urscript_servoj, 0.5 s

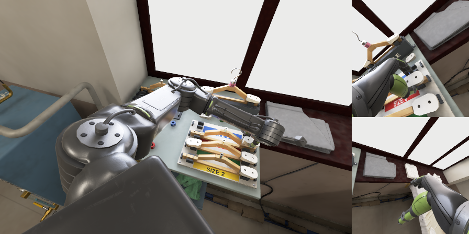R joints 94 27 -64 87 -120 97 -128, 579 -115 399, 0 0 -100, 100 0 0, 96, tips 15 -12 123, 21 106 124, 4 106 125, -13 107 122, -28 104 102. L joints 68 32 -89 92 33 -87 103, 552 176 71, 1 1 -100, -80 -60 -1, 32, tips 15 -25 124, 24 -72 126, 6 -71 125, -10 -43 56, -22 -42 51. Torso joints 469. Base. Head 54 48. Camera 71 64 640, 39 54 -74, 81 -59 0
servoj([1.6415, 0.4738, -1.1249, 1.5224, -2.0882, 1.6855, -2.2393]) # right
rq_move(0) # right
set_thumb([0.015, -0.012, 0.123]) # right
set_index([0.021, 0.106, 0.124]) # right
set_middle([0.004, 0.106, 0.125]) # right
set_ring([-0.013, 0.107, 0.122]) # right
set_little([-0.028, 0.104, 0.102]) # right
servoj([1.1855, 0.5505, -1.5610, 1.5976, 0.5784, -1.5153, 1.7952]) # left
rq_move(171) # left
set_thumb([0.015, -0.025, 0.124]) # left
set_index([0.024, -0.072, 0.126]) # left
set_middle([0.006, -0.071, 0.125]) # left
set_ring([-0.010, -0.043, 0.056]) # left
set_little([-0.022, -0.042, 0.051]) # left
set_torso([0.469])
set_base([0.000, 0.000, 0.0000])
set_head([0.9438, 0.8335])

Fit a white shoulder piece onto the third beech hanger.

servoj([1.6397, 0.4744, -1.1254, 1.5243, -2.0891, 1.6846, -2.2381]) # right
servoj([1.1651, 0.5372, -1.5926, 1.5526, 0.5598, -1.4616, 1.8061]) # left
rq_move(212) # left
set_thumb([0.016, -0.035, 0.122]) # left
set_index([0.023, -0.066, 0.124]) # left
set_middle([0.006, -0.067, 0.124]) # left
set_little([-0.021, -0.041, 0.052]) # left
set_torso([0.470])
set_base([0.000, 0.000, -0.0003])
